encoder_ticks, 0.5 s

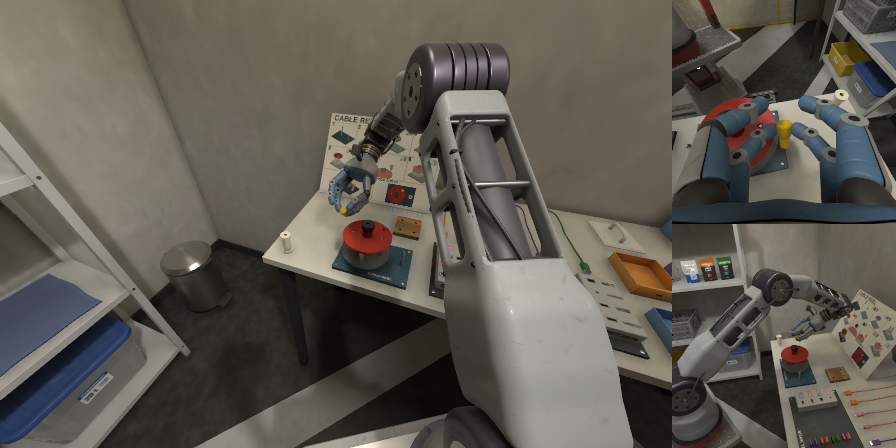R joints 6 51 70 30 107 -59, 843 63 148, -63 55 -55, 66 75 0, 32, tips 18 -24 146, 18 24 147, -18 15 149, -18 -15 149. Torso joints 331. Base. Head -10 39. Camera 322 175 514, 77 -14 -63, -17 -98 0
2119,2627,2848,2391,3269,1374,32,18,-24,146,18,24,147,-18,15,149,-18,-15,149,331,0,0,2048,1934,2489

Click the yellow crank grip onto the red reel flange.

2265,2588,3012,2597,3261,1419,33,18,-25,147,18,25,147,-18,-10,137,-18,9,138,331,0,0,2048,1934,2489
